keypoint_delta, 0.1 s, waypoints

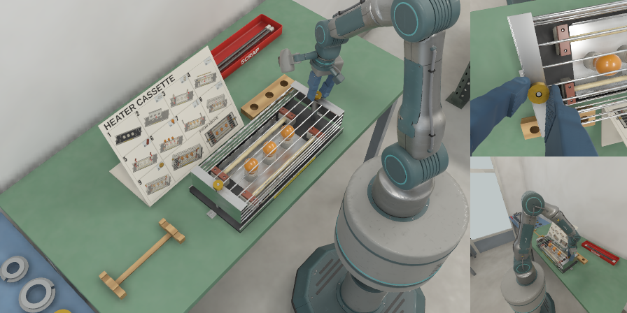R 225 1218 1098, -11 99 -4, -93 -12 -34, 28. Base. Camera 1347, -1 82 58, 100 2 0

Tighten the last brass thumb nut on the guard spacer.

R501500498491499490510501554 B500500500
